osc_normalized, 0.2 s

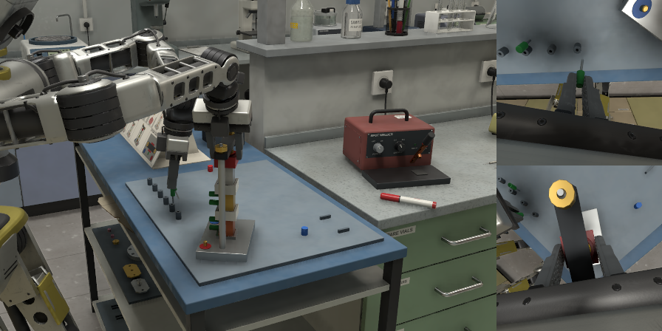R 503 63 222, 2 38 -92, 100 -5 0, 44. L 363 168 109, -15 -3 -99, 22 -98 0, 10. Base. Camera 627 -1059 607, -6 94 -34, 100 7 0

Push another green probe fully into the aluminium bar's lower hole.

[0.000, 0.000, 0.000, 0.000, 0.000, 0.000, 0.37, 0.041, -0.060, 0.038, 0.040, -0.212, -0.028, 0.89, 0.000, 0.000, 0.000]
